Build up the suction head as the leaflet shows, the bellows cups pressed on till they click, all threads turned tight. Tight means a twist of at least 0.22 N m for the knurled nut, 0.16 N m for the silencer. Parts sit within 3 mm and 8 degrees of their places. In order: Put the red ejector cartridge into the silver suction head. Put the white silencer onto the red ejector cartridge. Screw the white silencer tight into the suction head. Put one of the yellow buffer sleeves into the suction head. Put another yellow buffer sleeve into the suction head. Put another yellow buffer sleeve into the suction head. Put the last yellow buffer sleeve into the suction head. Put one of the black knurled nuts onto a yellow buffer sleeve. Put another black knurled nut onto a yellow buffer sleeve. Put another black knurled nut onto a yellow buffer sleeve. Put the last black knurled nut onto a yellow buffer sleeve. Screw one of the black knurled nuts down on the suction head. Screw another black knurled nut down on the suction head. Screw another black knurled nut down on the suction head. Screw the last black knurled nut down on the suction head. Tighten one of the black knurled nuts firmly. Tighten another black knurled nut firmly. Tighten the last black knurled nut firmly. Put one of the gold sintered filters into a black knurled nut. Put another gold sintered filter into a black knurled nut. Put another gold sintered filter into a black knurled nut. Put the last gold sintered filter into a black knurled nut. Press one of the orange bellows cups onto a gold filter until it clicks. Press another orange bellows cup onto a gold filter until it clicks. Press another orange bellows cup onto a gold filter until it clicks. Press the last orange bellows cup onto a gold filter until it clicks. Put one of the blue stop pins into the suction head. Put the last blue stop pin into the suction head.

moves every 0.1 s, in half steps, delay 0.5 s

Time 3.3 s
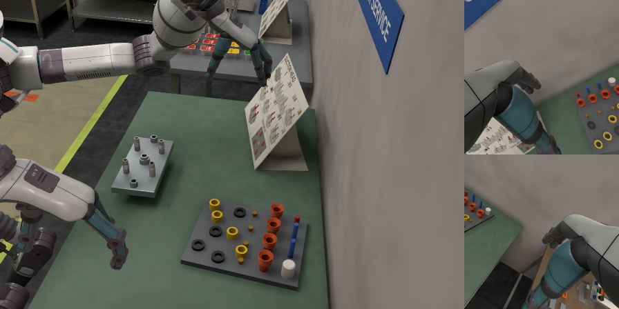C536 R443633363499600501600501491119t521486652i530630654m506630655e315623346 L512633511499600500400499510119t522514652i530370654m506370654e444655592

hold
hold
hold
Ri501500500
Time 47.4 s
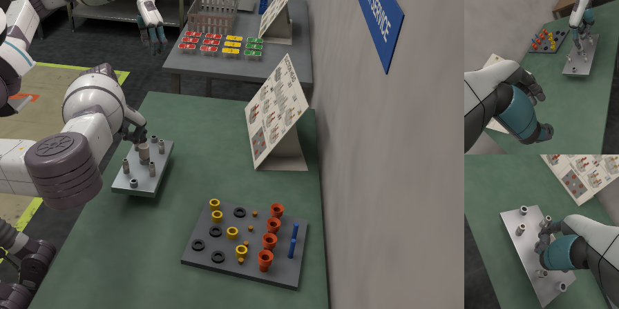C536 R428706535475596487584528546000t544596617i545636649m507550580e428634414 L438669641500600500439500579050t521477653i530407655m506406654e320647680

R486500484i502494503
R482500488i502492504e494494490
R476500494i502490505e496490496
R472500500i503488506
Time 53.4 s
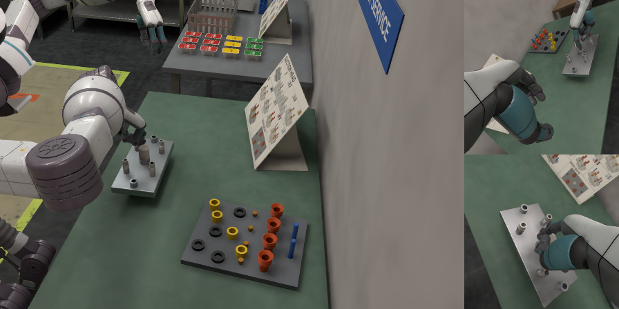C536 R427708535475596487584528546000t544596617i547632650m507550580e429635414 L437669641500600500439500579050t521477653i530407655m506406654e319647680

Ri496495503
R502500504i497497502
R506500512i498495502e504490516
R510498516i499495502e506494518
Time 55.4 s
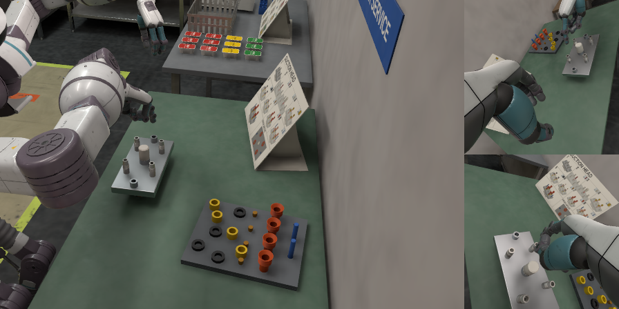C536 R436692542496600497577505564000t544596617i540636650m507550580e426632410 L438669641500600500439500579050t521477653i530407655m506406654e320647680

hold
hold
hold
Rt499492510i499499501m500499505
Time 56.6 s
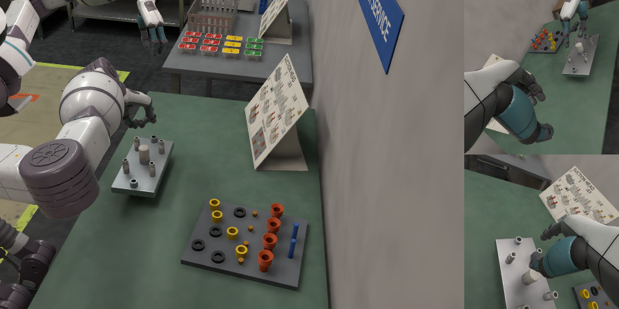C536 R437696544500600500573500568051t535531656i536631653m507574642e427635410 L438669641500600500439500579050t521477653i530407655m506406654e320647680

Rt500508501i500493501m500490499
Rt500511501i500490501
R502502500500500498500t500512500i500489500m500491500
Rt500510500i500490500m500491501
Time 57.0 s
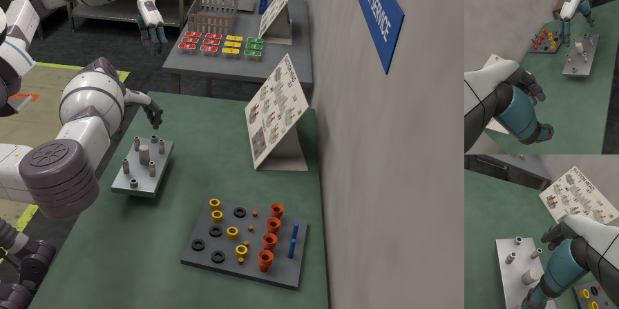C536 R437696544500600500573500568118t522489653i534630654m509625655e427635410 L438669641500600500439500579050t521477653i530407655m506406654e320647680

R502504500t500510500i500489500m500489500
R502504500t500510500i500489500m500489500
R504504498t500511500i500489500m500489500
R504506498t500510500i500489500m500489500
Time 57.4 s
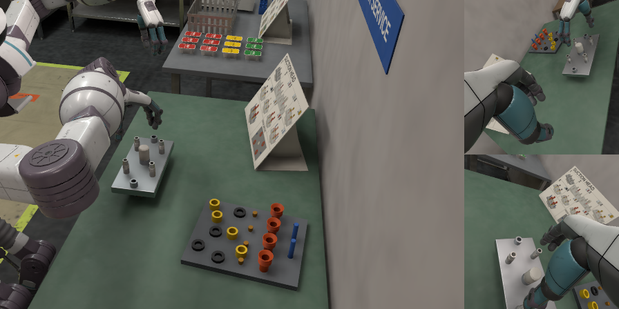C536 R437696544500600500573500568102t522497654i533621655m509619654e427635410 L438669641500600500439500579050t521477653i530407655m506406654e320647680

R506506498t500509500i500489500m500488500
R506508500t500509500i500489500m500495500
R506508500t500508500i500495500m500495500
R504510500t500502500i500496500m500497500
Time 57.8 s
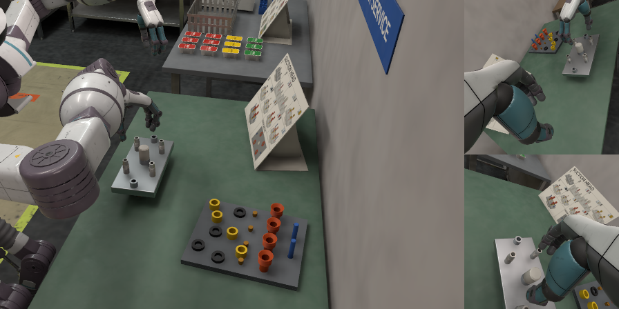C536 R437696544500600500573500568074t522511653i533605655m509604655e427636410 L438669641500600500439500579050t521477653i530407655m506406654e320647680

R506512498t500503500
R508512498i500497500
R508512498t500500499i500499500
R508512500t500501500
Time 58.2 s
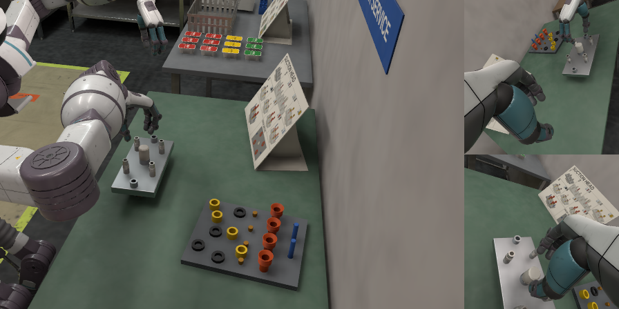C536 R438698544501600500573500568053t522520654i533594655m509595655e427637410 L438669641500600500439500579050t521477653i530407655m506406654e320647680

R510514500
R510514500e500502496
R508510498e500504500
Re500504498
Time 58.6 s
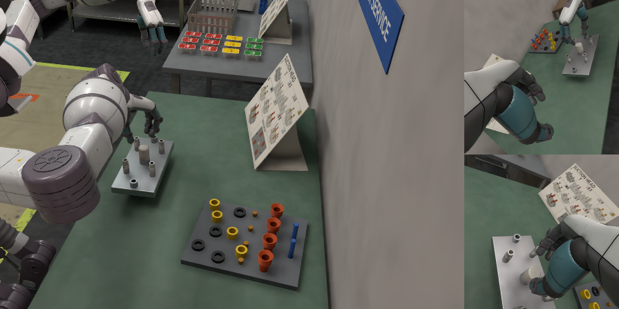C536 R440700543500600500573500568047t522524654i533591655m509592655e428638409 L438669641500600500439500579050t521477653i530407655m506406654e320647680

hold
hold
hold
R500504500
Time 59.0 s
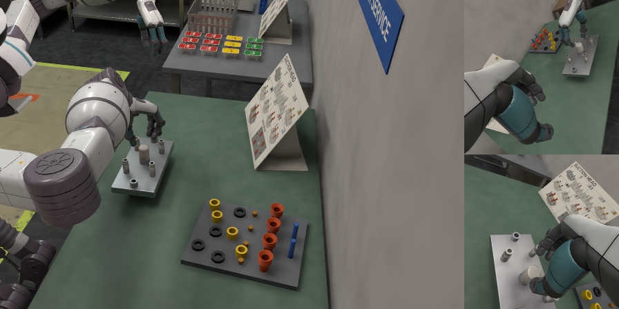C536 R441703543500600500573500568046t522524653i533591655m509592655e428640409 L438669641500600500439500579050t521477653i530407655m506406654e320647680

R500508500
R500524500
R500538500e506518502
R500544500e504520504
R500536500
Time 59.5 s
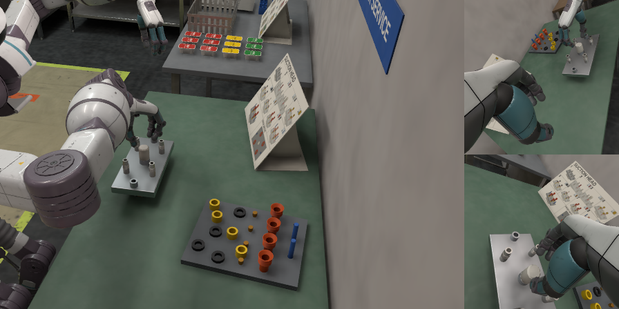C536 R442703543501600500573500568046t522524654i533591655m509592655e428641409 L438669641500600500439500579050t521477653i530407655m506406654e319646680

R500522500
hold
hold
hold
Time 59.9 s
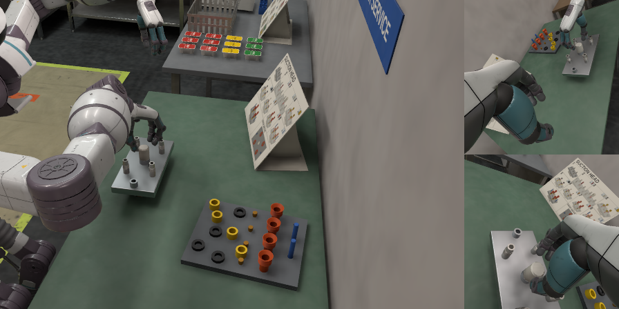C536 R442708543500600500573500568046t522524654i533591655m509592655e428643409 L438669641500600500439500579050t521477653i530407655m506406654e319647680

R498500500t500504500i500496500m500496500
R496500498t500506500i500495500m500495500
Ri500494500m500495500
Rt500505500i500494500m500495500
Rt500505500i500494500m500495500
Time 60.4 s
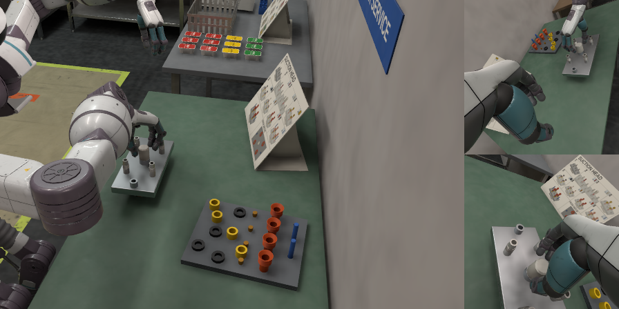C536 R442712543500600500573500568046t522524654i533591655m509592655e429646409 L438669641500600500439500579050t521477653i530407655m506406654e320647680

Rt499505500i500494500m500495500
Rt499505500i500494500m500495500
Rt499500500i500499500m500495500
Rt501512497i499494498m500495498
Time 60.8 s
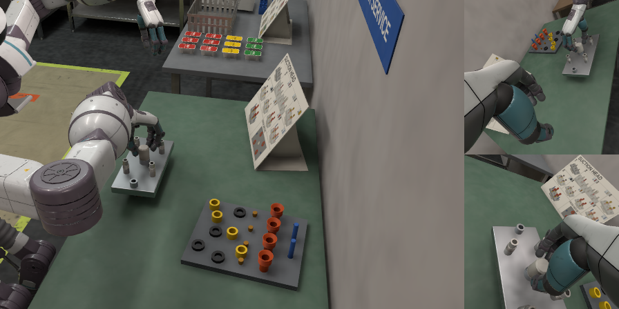C536 R441712543501600500573500568036t522530654i533585655m509587655e429646409 L438669641500600500439500579050t521477653i530407655m506406654e320647680

R500500500500506502500t502524493i498488496m500490496
R498500500500530502500t504534488i498483494m499486493
R498498500500556500500t503526491i498486496m499489495
R500498502500572498500t503522493i498488496m499490496e524484568
R500498500500578498500t504524492i498487496m500488495
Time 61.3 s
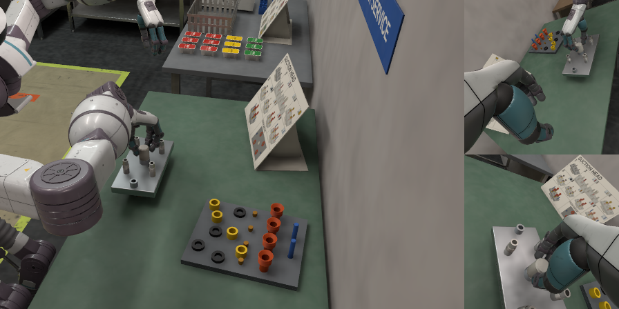C536 R441712543501600500573500568027t521533654i534581655m509581655e429646409 L438669641500600500439500579050t521477653i530407655m506406654e319647680

R500498500498578498500t506527491i498486496m499486495e526484586
R500498500498578500500t508531489i498485495m499484493e524486590
R500498500498578500500e522482592
R500496498498572500500t511530489e510460586
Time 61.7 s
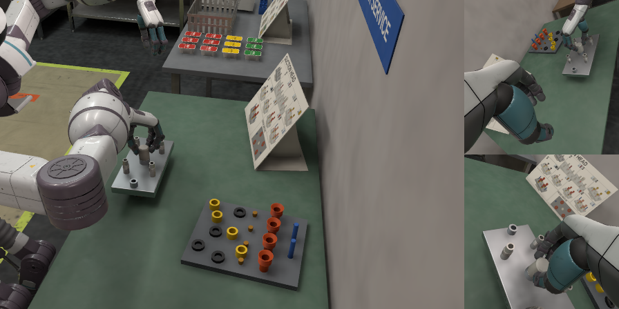C536 R441712543499600501588500547024t520536653i534580655m509582654e431646413 L438669641500600500439500579050t521477653i530407655m506406654e319647680

R498496498496548500500t513530490e502452564
Rt517529490m499483493
hold
Rt520529490m499481493
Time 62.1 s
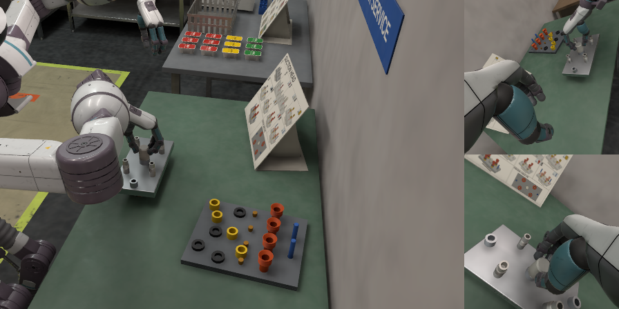C536 R441712543499600501600501496023t516537652i535578654m509582654e435644429 L438669641500600500439500579050t521477653i530407655m506406654e320647680

Rt521529490i495487496
Rt511515497i497494498m499490497
R500498494500504500500t499500500i500499500m500499500
R500500494i500500499m500500499
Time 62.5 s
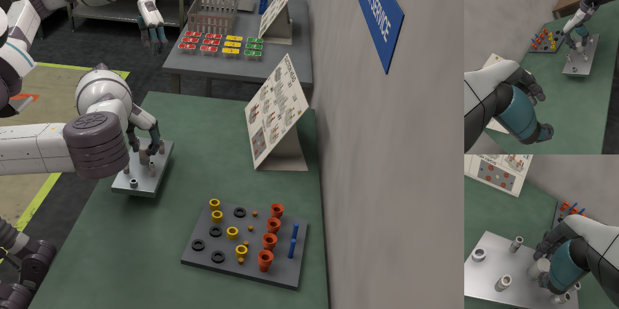C536 R441713544500600500595500470021t511538651i536576654m509583654e436638440 L438669641500600500439500579050t521477653i530407655m506406654e320648680

Rt500500499i500500499m500501500
Rt500500499i500500499m500501500
Ri499500500m500502500
R498492498t501495500i499504500m500505500e496484502
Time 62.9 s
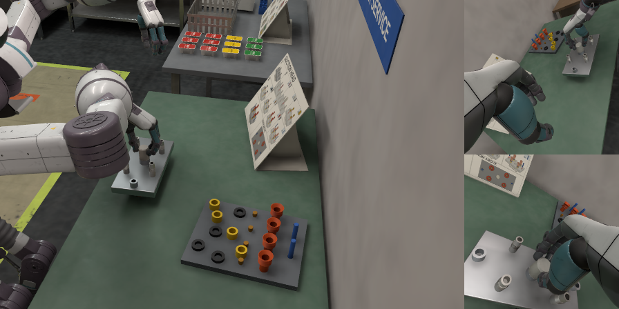C536 R441712544500600500595500470023t511537652i536577654m509583655e436638440 L438669641500600500439500579050t521477653i530407655m506406654e320648680

R498474498t506490501i499511500m500508500e488450502
R502452498t508489502i498514500m500508500e482432498
R508432496t508493502i498511501m500505500e480436490
R528434482500496500500i498503501m500501500
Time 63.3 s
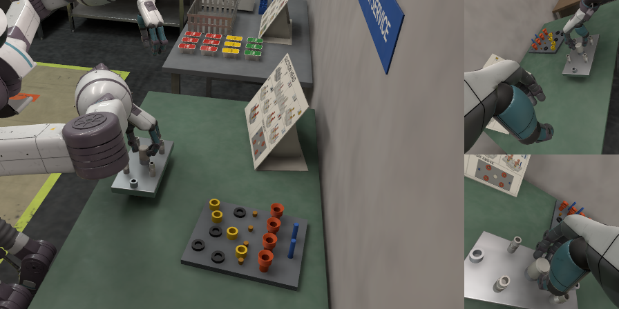C536 R441712543500600500595500469026t511535651i537579654m509584655e436638441 L438669641500600500439500579050t521477653i530407655m506406654e320648680

R560454462500490500500t503500500m500499500
R586476444500486502500m500498500
R596488436500484502500e480510414
R596496438500484500500e480514418
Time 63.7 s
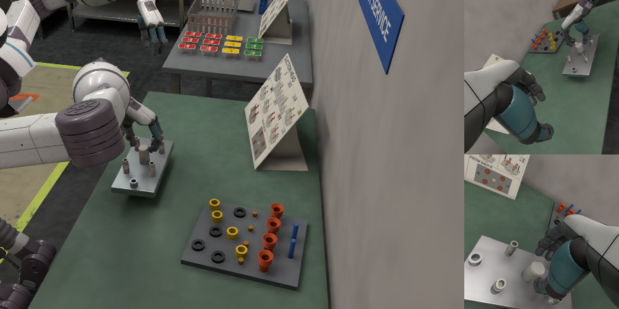C536 R442704543500600500595500468048t518525653i535593654m509593655e433627440 L438669641500600500439500579050t521477653i530407655m506406654e320647680

R594506440500484498500e486538424
R592522442502486498500e488548430
R590538442502484500500
R588550444500484500500
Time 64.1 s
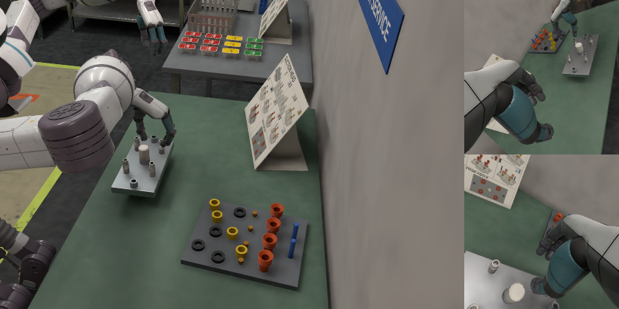C536 R454698535499600500597501475047t521525653i534592655m509592655e431626430 L438669641500600500439500579050t521477653i530407655m506406654e320647680

R582558446500484498500
R578566450502484498500e490550456
R576568452502484498500e490544462
R570566456502486498500
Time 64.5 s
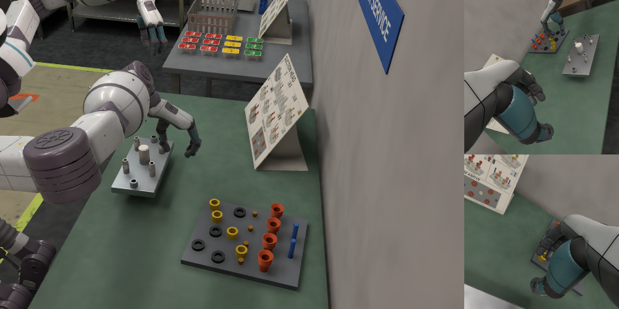C536 R473700523500600500599500486046t521525653i534592655m509591655e428631415 L438669641500600500439500579050t521477653i530407655m506406654e320647680

R556566464500490498500
R538560476500492498500
R518548488
R506532496e500516496
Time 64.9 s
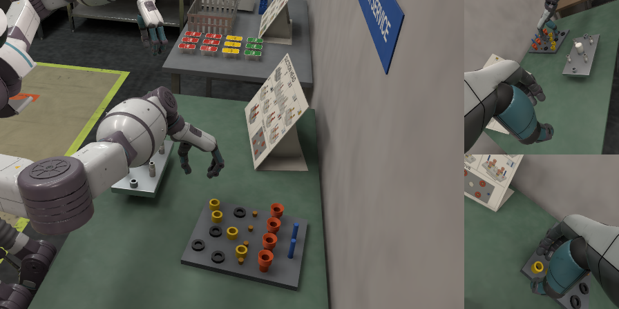C536 R489711513499600500600501497046t521525653i534592655m509591655e426641405 L438669641500600500439500579050t521477653i530407655m506406654e320648680

Re500500500
hold
hold
hold
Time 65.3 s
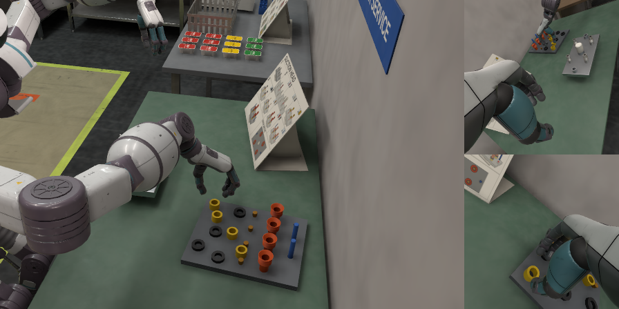C536 R500724506499600499600501505046t521525653i534592655m509591655e425649401 L438669641500600500439500579050t521477653i530407655m506406654e320648680

hold
hold
R498510500i500498500m500499500
R498520500502500502500t501504499i500497499m500498499
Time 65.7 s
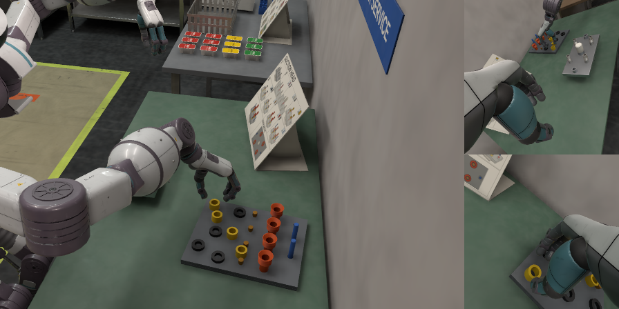C536 R500726506500600500600500505046t521525653i534592655m509591655e425651401 L438669641500600500439500579050t521477653i530407655m506406654e320647680

R498530498t501500500i500499500m500499500
R500530498
R500526500t500499501
R500520500
R500512500
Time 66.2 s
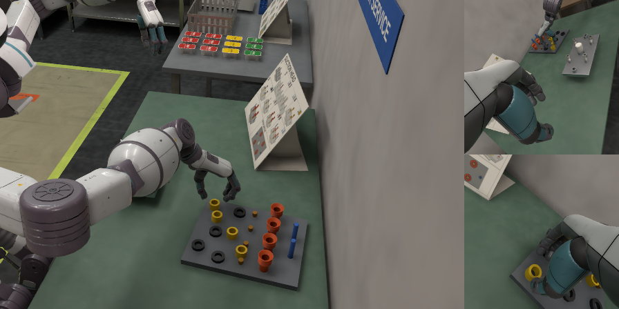C536 R500727506500600500600500505046t521525653i534591655m509591655e425651400 L438669641500600500439500579050t521477653i530407655m506406654e320647680

hold
hold
hold
Rt500504500i500496500m500497500
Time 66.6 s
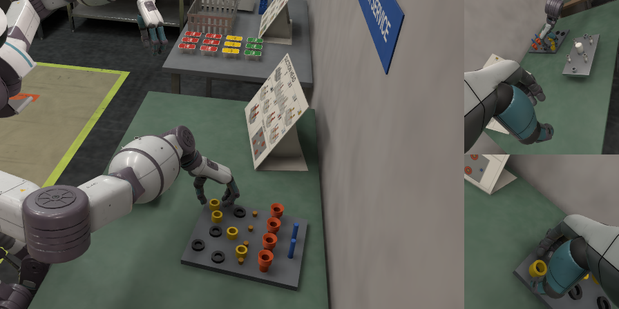C536 R499733506499600501600501505045t522525653i534590655m509590654e426656400 L438669641500600500439500579050t521477653i530407655m506406654e320647680

Rt500506500i500494500m500495500
Ri500494500m500495500
Rt500505500i500494500m500495500
Rt500504500i500494500m500495500
Rt500504500i500494500m500495500
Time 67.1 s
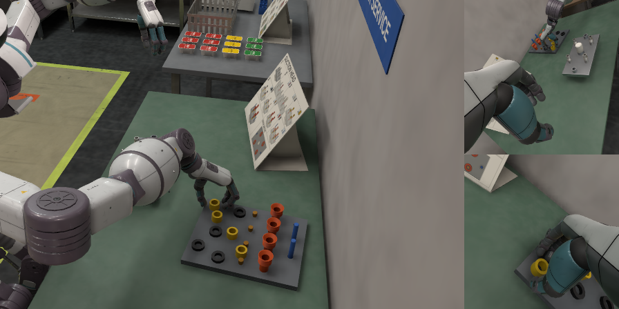C536 R499734506499600501600501505044t522526653i534590655m509590654e426656400 L438669641500600500439500579050t521477653i530407655m506406654e320647680

Rt500504500i500494500m500495500
Rt500501500i500497500m500495500
Rt500499500i500499500m500498500
Rt500507498i499496499m500498499
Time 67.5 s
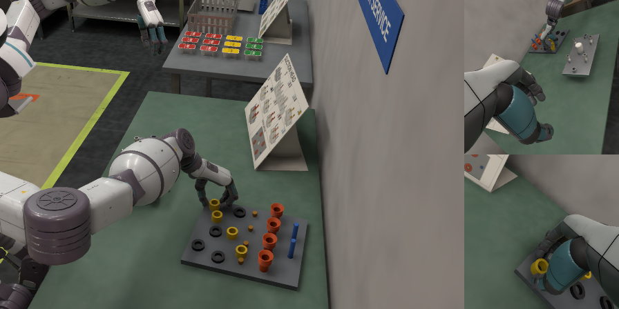C536 R499734506499600501600501505029t522533653i534582655m509583655e426656400 L438669641500600500439500579050t521477653i530407655m506406654e320647680

Rt501515496i499493498m500496498
Rt501512497i499494498m500497498
R500492500t501512497i499494498m500496498
R498478500t501512497i499493498m500495498
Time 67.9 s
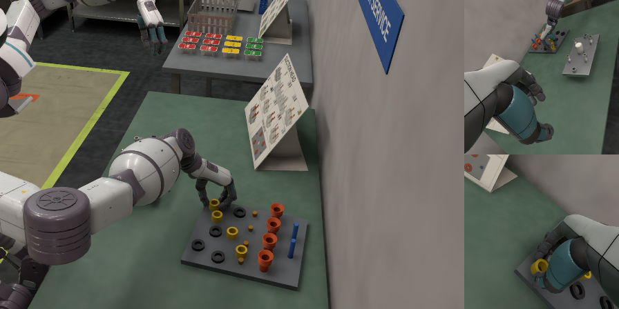C536 R499734506499600501600501505025t522534654i534578655m509579655e426656400 L438669641500600500439500579050t521477653i530407655m506406654e320647680

R490460504e498474500
R476448510e496464498
R454442520500502500500e496462500
R434442530500504500500e498464504
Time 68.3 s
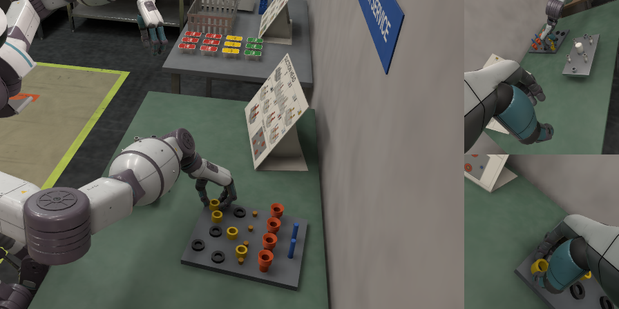C536 R499734506499600501600501505022t522536653i534577655m509579654e425656400 L438669641500600500439500579050t521477653i530407655m506406654e320647680

R418448536498504500500t501513497m500494498e500462508
R412450536498504500500t501515496i498492497m500493497e502464516
R414446538498504500500t501517495i498491497m500492497e502458516
R414448538500504502500e504460524
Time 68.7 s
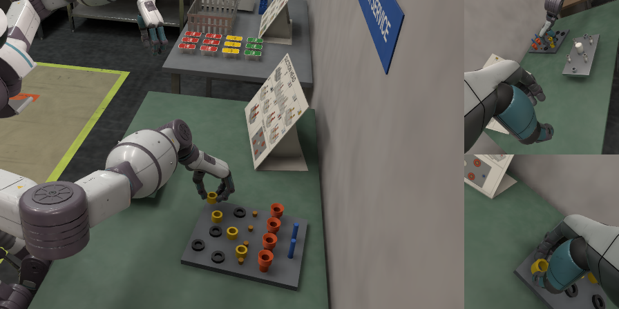C536 R495724508499600501600500504022t522536653i534577655m509579654e425650400 L438669641500600500439500579050t521477653i530407655m506406654e320647680

R414450538500504502500e504458526
R412450536500506502500
R418452536
R426456532498504502500
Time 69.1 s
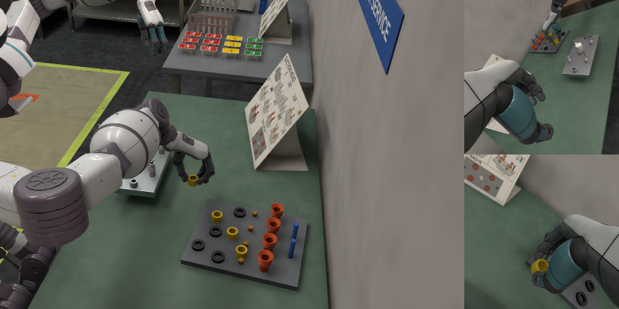C536 R480715514501600501600499501021t522536653i534577655m509579654e424645401 L438669641500600500439500579050t521477653i530407655m506406654e320648680

R440468526498504502500e506466534
R452484522
R468504516
R482524508
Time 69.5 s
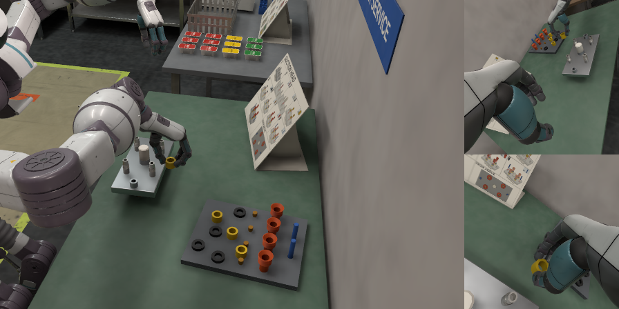C536 R461703522501600501600499498021t522537653i534577655m509579654e425635407 L438669641500600500439500579050t521477653i530407655m506406654e320648680

R494532502
R498534500
R498524500
R500512500
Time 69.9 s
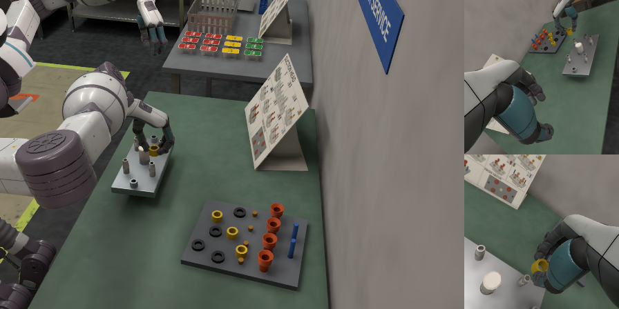C536 R451699526500600500600500496021t522537653i534577655m509579654e426631411 L438669641500600500439500579050t521477653i530407655m506406654e320647680

hold
R500500500
hold
R500502500
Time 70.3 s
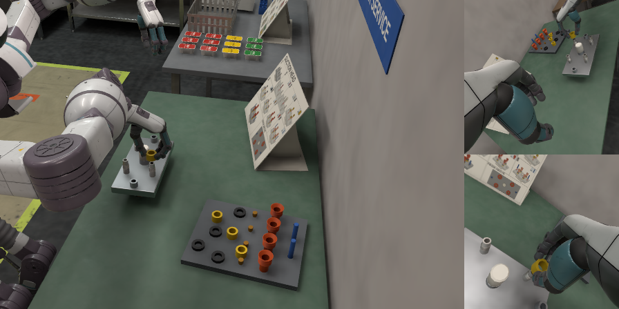C536 R450705527500600500600500496021t522537653i534577655m509579654e428634413 L438669641500600500439500579050t521477653i530407655m506406654e320648680

R500506500
R500512500
R500518500e502504502
R500522500
R500522500
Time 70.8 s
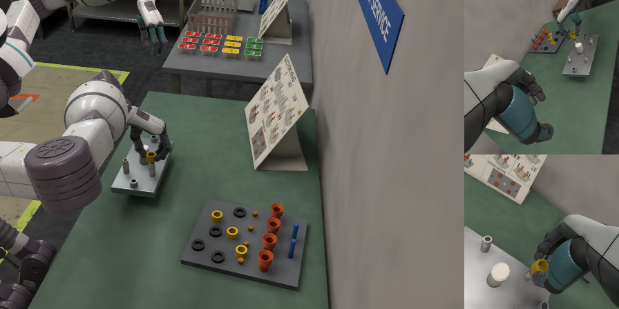C536 R450706527500600500600500496021t522537653i534577655m509579654e428635413 L438669641500600500439500579050t521477653i530407655m506406654e320648680

R500524500
R502520500
R500518500
R500510500
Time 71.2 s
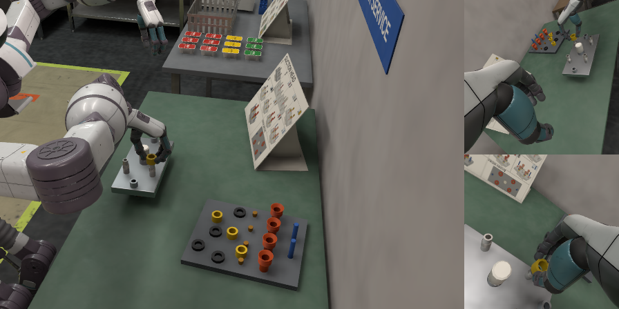C536 R450709527500600500600500496021t522537653i534577655m509579654e429636413 L438669641500600500439500579050t521477653i530407655m506406654e320647680

hold
R500500500
hold
hold
